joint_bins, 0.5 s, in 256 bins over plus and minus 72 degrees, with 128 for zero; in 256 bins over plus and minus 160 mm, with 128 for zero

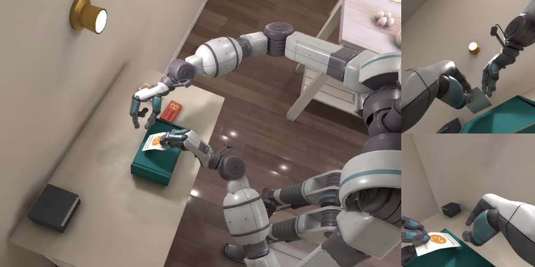R joints 75 35 -79 88 101 -23 11, 742 79 145, -17 70 -69, 87 44 23, 7, tips 21 39 153, 24 77 155, 9 54 93. L joints 16 30 -37 126 -58 -52 73, 629 118 173, 86 6 -50, -50 -2 -86, 0, tips 22 -49 152, 29 -65 154, 6 -66 154. Torso joints 542. Base. Camera 504 646 1112, 2 -55 -84, -92 -34 20

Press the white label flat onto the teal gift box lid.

128 128 128 128 128 128 127 14 128 128 128 128 128 128 128 128 128 122 125 125 123 114 130 138 0 128 128 128 128 128 128 128 128 128 128 128 128 128
